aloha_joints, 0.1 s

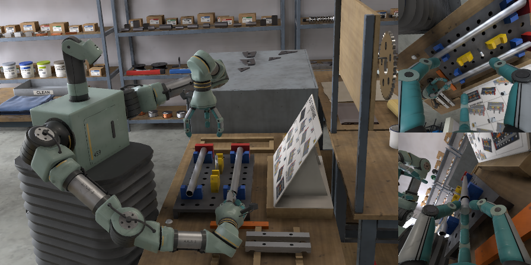R joints 57 8 -68 47 -57 89 -128, 508 120 80, -34 94 1, 0 1 -100, 19, tips 0 -17 146, 16 9 146, -15 9 146. L joints 100 55 -68 128 -120 141 134, 352 252 260, 0 0 -100, -34 94 0, 103, tips 0 60 147, 52 -30 146, -51 -30 147. Torso joints 276. Base. Camera 1135 -1168 867, -46 81 -35, 88 47 -7
[1.749, 0.954, -1.186, 2.228, -2.103, 2.463, 2.330, 0.73, 0.000, 0.060, 0.147, 0.052, -0.030, 0.146, -0.051, -0.030, 0.147, 0.990, 0.141, -1.183, 0.820, -1.003, 1.551, -2.238, 0.14, 0.000, -0.017, 0.146, 0.016, 0.009, 0.146, -0.015, 0.009, 0.146, 0.276, 0.000, 0.000, 0.000]

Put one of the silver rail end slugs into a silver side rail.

[1.749, 0.954, -1.185, 2.228, -2.103, 2.463, 2.330, 0.73, 0.000, 0.059, 0.147, 0.051, -0.030, 0.146, -0.051, -0.031, 0.147, 0.984, 0.130, -1.180, 0.821, -0.999, 1.542, -2.233, 0.03, 0.000, -0.003, 0.139, -0.001, 0.000, 0.136, 0.002, -0.002, 0.136, 0.276, 0.000, 0.000, -0.001]
